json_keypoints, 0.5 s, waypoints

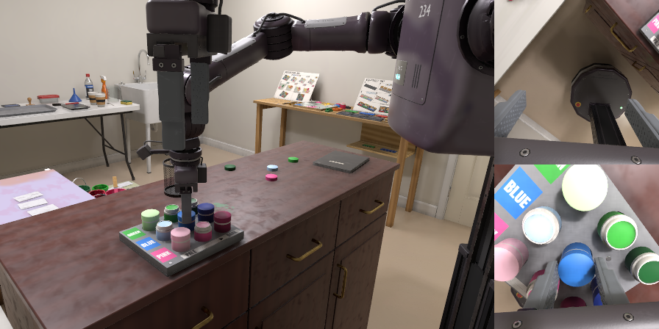R 542 -92 61, 1 0 -100, 26 -97 0, 39. L 450 246 342, 0 0 -100, 0 -100 0, 110. Base. Camera 355 632 429, 7 -95 -32, -100 -8 3
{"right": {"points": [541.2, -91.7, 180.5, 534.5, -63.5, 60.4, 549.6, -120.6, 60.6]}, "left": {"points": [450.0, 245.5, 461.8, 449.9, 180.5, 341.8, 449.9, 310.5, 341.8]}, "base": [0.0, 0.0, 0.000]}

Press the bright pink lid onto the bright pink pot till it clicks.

{"right": {"points": [541.8, -92.2, 178.8, 533.3, -56.7, 58.6, 552.1, -128.3, 58.9]}, "left": {"points": [450.4, 245.6, 461.7, 450.1, 180.6, 341.7, 450.1, 310.6, 341.7]}}
